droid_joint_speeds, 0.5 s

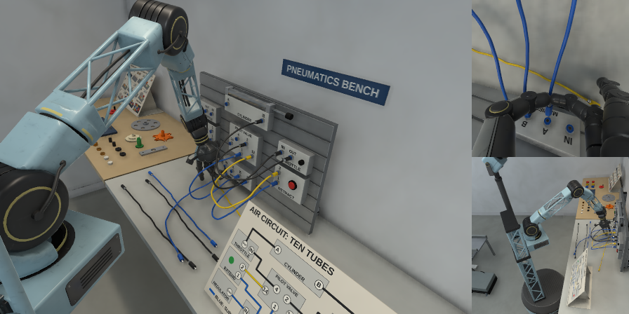R joints 7 56 11 91 -52 40 -17, 803 -99 67, 7 -37 -93, 53 80 -28, 0, tips 0 -12 159, 30 95 177, 0 8 161, -30 94 176. Torso joints 603. Base. Camera -202 -471 769, 84 25 -49, 31 -95 5

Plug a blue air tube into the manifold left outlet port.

[0.02, 0.01, 0.01, -0.05, 0.02, 0.03, -0.05, 1.00, 0.000, 0.000, 0.000, 0.000, 0.000, 0.000, 0.000, 0.000, 0.000, 0.000, 0.000, 0.000, 0.000, 0.000, 0.000, 0.000]
